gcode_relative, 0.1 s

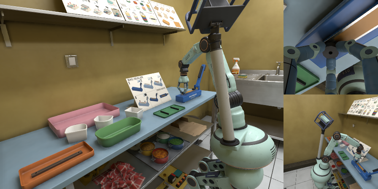R 386 -181 89, 0 1 -100, -95 -31 -1, 21, tips 0 -19 146, 16 9 146, -15 10 145. Base. Camera -315 979 435, 71 -65 -25, -69 -73 -7

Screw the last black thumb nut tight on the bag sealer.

G91 G1 X0.7 Y-0.6 Z0.2 A0.0 B0.0 C-5.3 S6.4
